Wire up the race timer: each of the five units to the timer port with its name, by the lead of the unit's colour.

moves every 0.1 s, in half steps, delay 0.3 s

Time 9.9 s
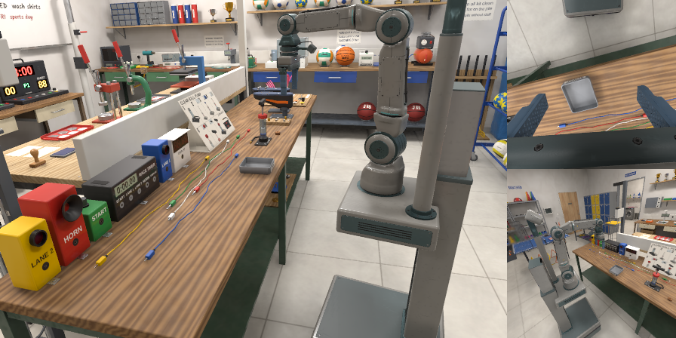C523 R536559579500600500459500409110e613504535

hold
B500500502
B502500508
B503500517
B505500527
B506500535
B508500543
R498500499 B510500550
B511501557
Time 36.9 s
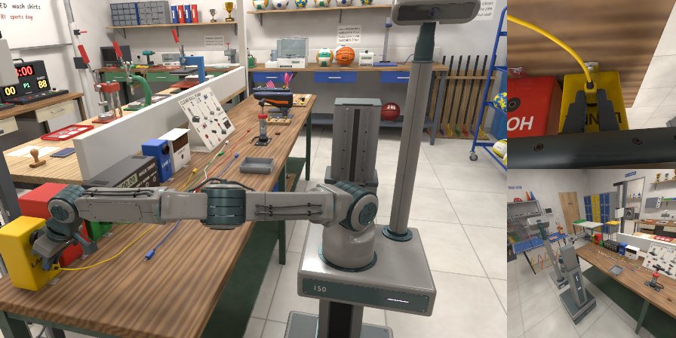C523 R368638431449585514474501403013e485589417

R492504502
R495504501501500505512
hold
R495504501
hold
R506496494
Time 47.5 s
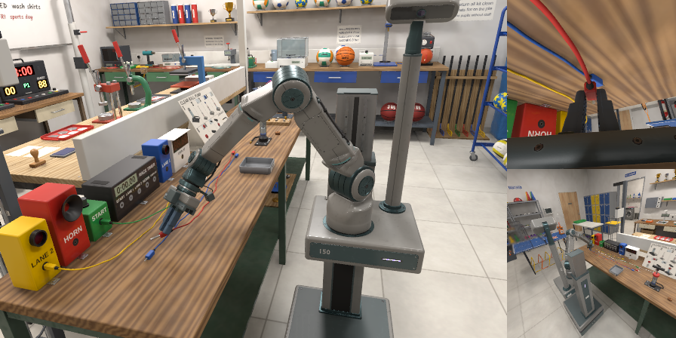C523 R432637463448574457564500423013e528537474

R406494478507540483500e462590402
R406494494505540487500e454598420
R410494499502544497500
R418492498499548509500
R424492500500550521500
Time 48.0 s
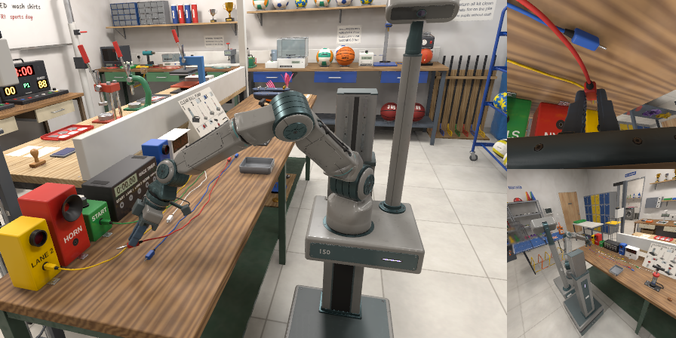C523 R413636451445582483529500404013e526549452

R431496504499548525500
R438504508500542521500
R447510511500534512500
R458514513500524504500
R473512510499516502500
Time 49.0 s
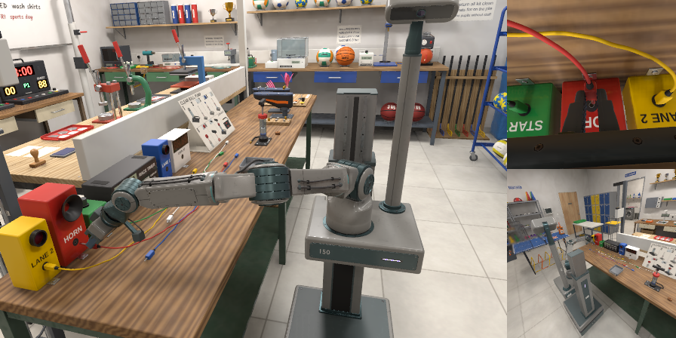C523 R386638454435574518474500404013e511586437

R481502512
R478500510
R479502509
R478500506
R478500506
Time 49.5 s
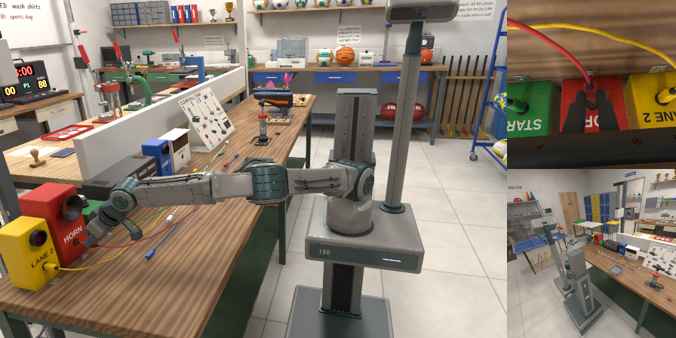C523 R383638456435574517474500403013e509587439

R478500506
R478500506
R475500507501498503500
R474500506
R471502506
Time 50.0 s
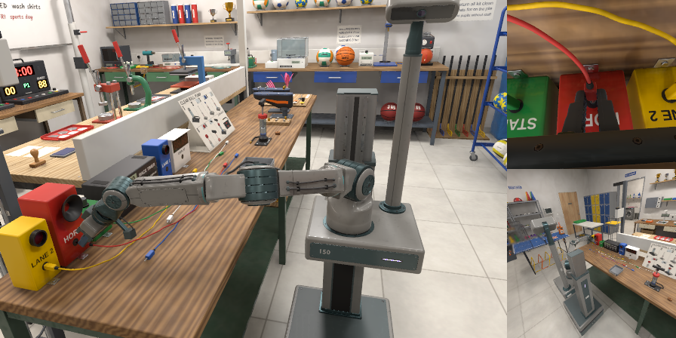C523 R378638457436574517474500403013e504590444

R471502506500498507500
R474502506
R478502506
R482502503501500505500
hold
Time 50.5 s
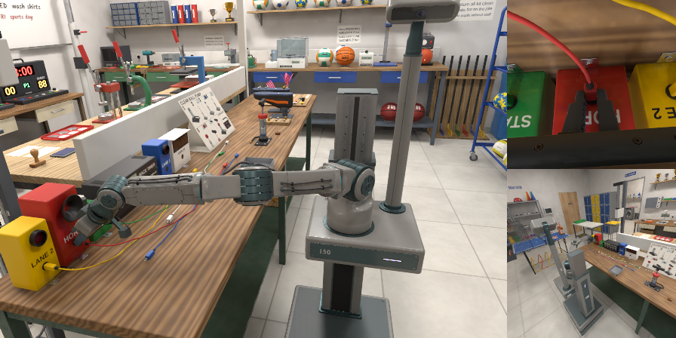C523 R375638458435574517475500403013e501592448

hold
R489502503
R495502501500500504512
R496502500
R497504501
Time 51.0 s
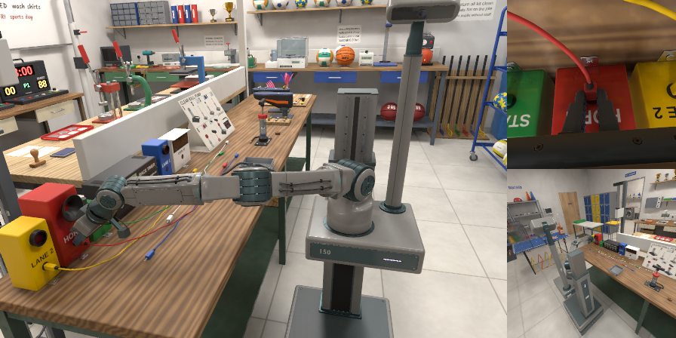C523 R374638458435574518474501403013e500593449

hold
R502498497
hold
hold
R501500498
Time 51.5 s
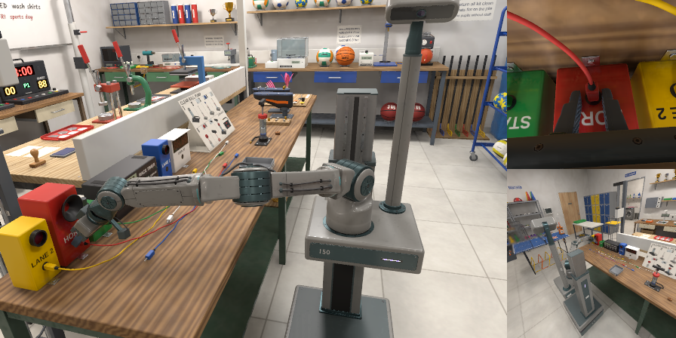C523 R374638459434573518474500403025e500593448

hold
R500500500
R503494502
R509486501e510492490
R521472496e522480478
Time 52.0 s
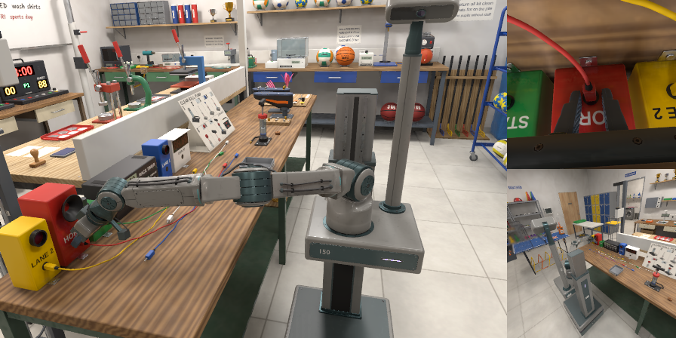C523 R374638458434573518474500403025e501593447

R534460494500498500500
R542454503500490500500
R545466522499476497500
R547484543499462495500
R549498556500452493500
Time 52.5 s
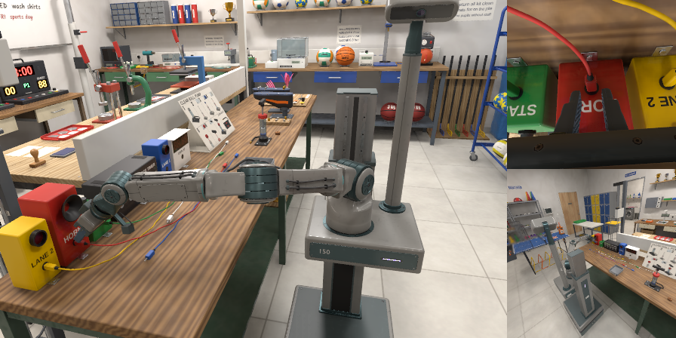C523 R379632457434573517476500403025e505588444

R553502561502446492500e512394583
R553504561503444490500e505412595
R553504561503442490500e499432597
R553504563502442492500e494448594
R555504564502442492500
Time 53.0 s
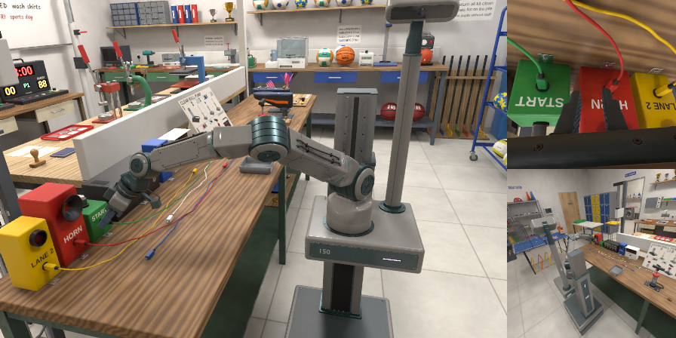C523 R391629468435576492512500401025e512563453

R556502563504442493500
R556502563504442493500
R555502564504442493500
R556504567506442494500
R556504567506444494500
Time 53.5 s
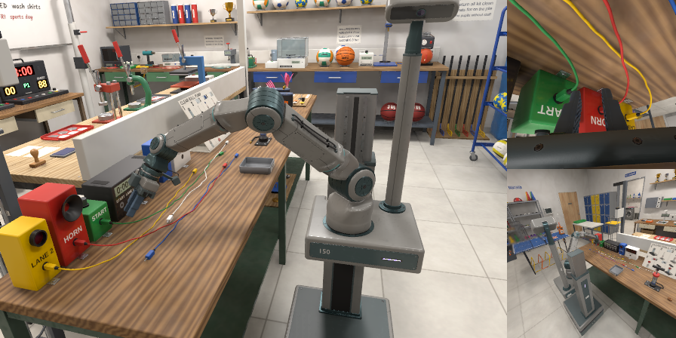C523 R404630483450579466558501418025e511551475

R556506563506446494500
R553510561505448496500
R549518556504454498500e481520537
R543526553502460497500
R535528543501468498500
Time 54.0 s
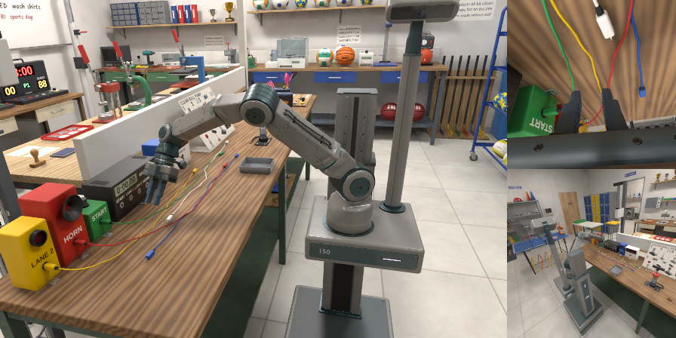C523 R418630499474583451589501454025e508551491

R526524531500476500500
R517514519500486500500
hold
R501502503
hold
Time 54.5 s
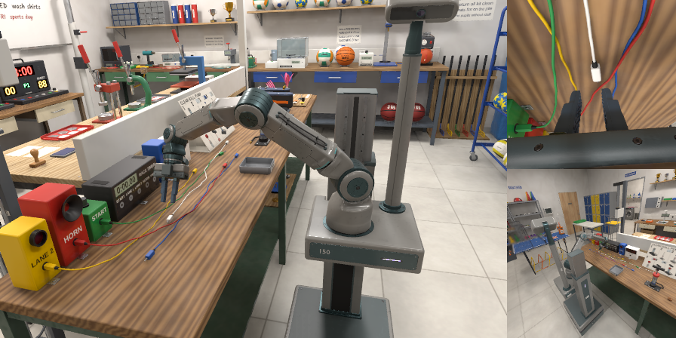C523 R427636510490584446598501482025e504555499

hold
R500508493500498500500
R500518484
R501534475501496498500
R500540472
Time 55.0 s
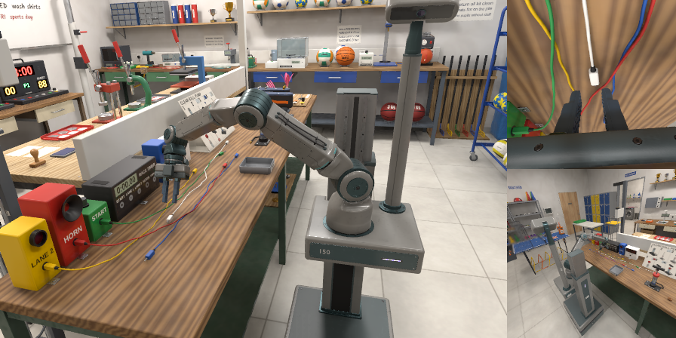C523 R427637511490584446599500483025e503556500

R500540477
R497534485
R501526491
R499518495
hold
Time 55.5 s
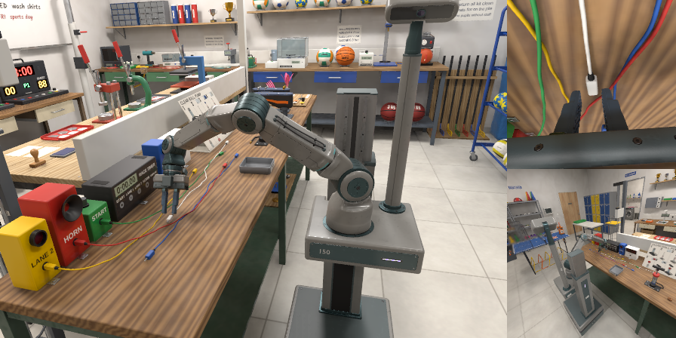C523 R427645505492584446599500485025e501558498

R500502500
hold
R500500500500500500475
hold
hold
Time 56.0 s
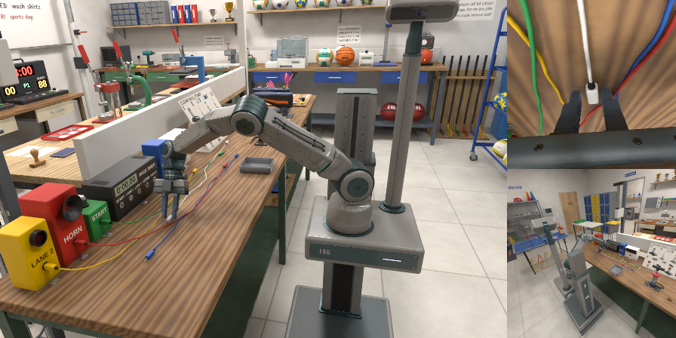C523 R427648505492584446599500485025e500559497

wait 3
R502482501
R500464507500504500500
R495448529501518503500
R489446554499534502500
R485448574500546500500e518476513
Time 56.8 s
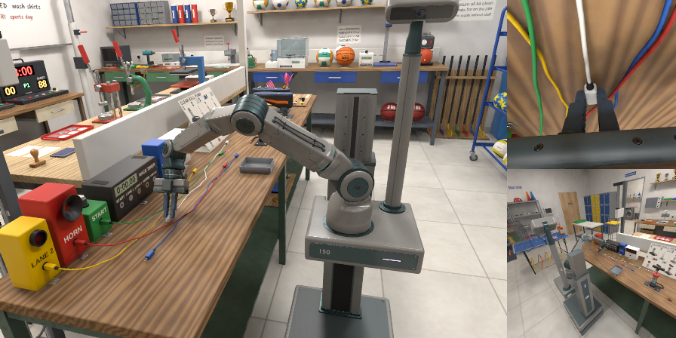C523 R427646505492584446599500485013e500559497

R483456581500552500500e516480509
R482472575500556500500
R486484573499556502500
R486494568499556502500
R486498564502556501500
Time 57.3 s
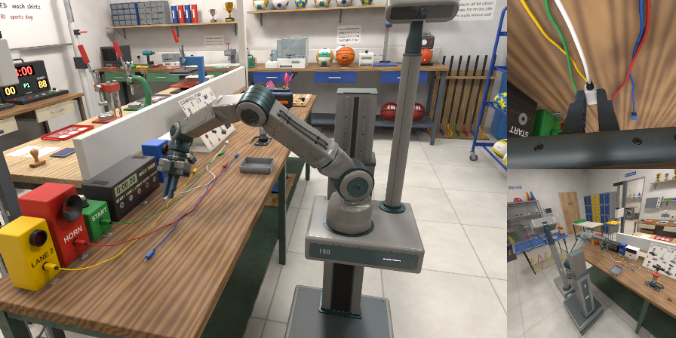C523 R424634519475584452588500453013e505553500

R487502562502558501500
R489504563502558501500
R490502566499556502500
R490502566499556502500e496506486
R490502566499556502500
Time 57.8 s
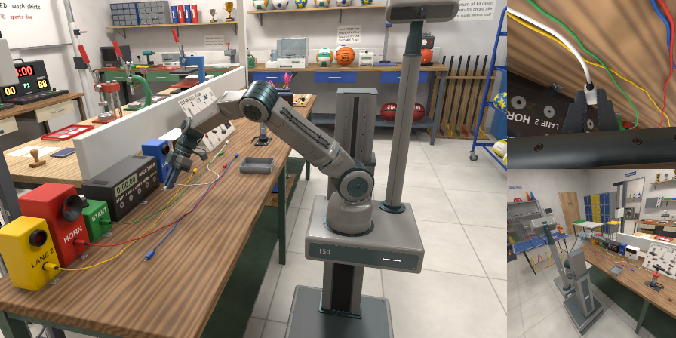C523 R420633536454584470556500417013e508550500

R491504564502556501500
R489502563502556501500
R486504559502554501500
R476510546502546501500
R466516536502538501500
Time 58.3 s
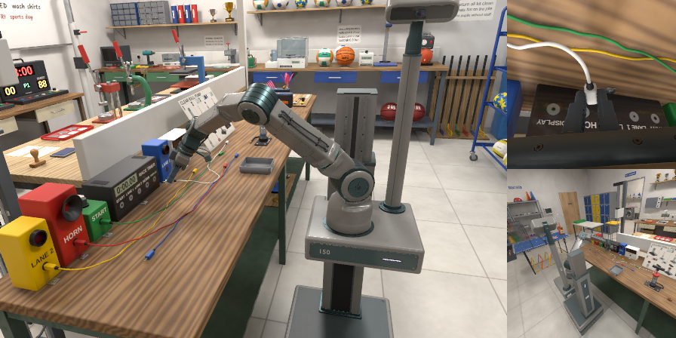C523 R418634553445583494510500401013e507551498

R465516521500526500500
R472512512500518500500
R485506505
hold
R500500500
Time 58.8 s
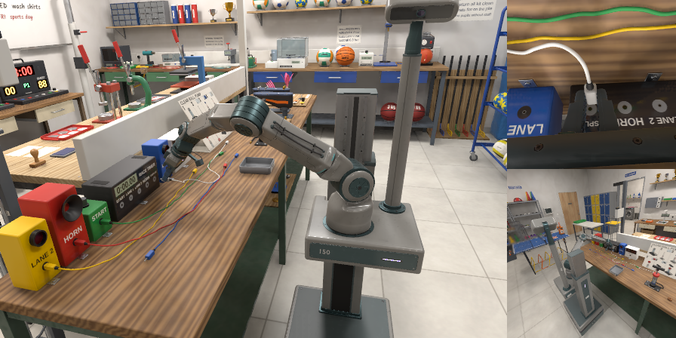C523 R411638562446583513477500403013e501559494

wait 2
R496500502
R493500505500502500500
R484502507
R479502509
R478502510
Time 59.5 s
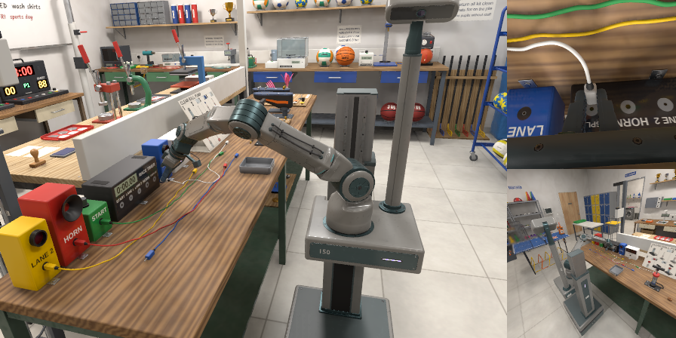C523 R410638562447583514475500403013e499561494

R479502509
R483500506
R481498505501500503500
R478502506
R477502508e488520505
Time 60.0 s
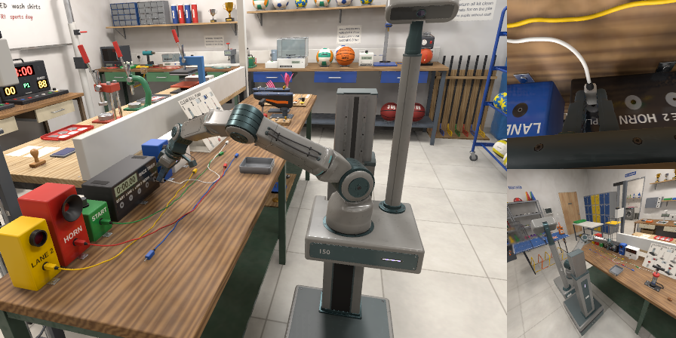C523 R405639565447583514474500404013e496566496

R477502508
R478502506501500505500
hold
hold
R486502504
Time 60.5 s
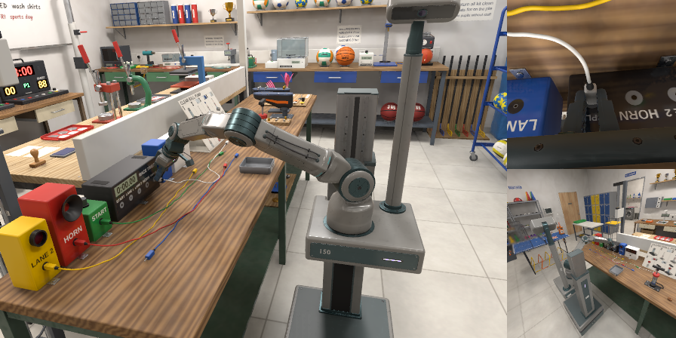C523 R403638565448584514474500403013e495569498

R494504503503500506512
R495504501
hold
R500498500
hold
